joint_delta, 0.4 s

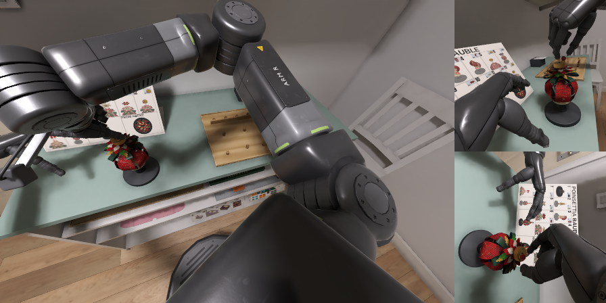R joints 114 18 -92 110 66 -95 53, 472 -31 1007, 16 -47 -87, 89 46 -8, 12, tips 15 28 125, 15 67 126, 6 43 74, -10 41 66, -21 39 59. L joints 68 22 -37 52 114 -88 -45, 562 83 930, -39 -54 -74, -32 84 -44, 96, tips 15 12 123, 21 -106 124, 4 -106 125, -13 -107 122, -28 -104 102. Torso joints 227. Base. Head -43 49. Camera 102 -52 1305, 40 -44 -80, -67 -74 7

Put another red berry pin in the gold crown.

R509656516599506576373501t500500500i500499500m500500500r500500500l500500500 L499499500499500500499500 B500500500
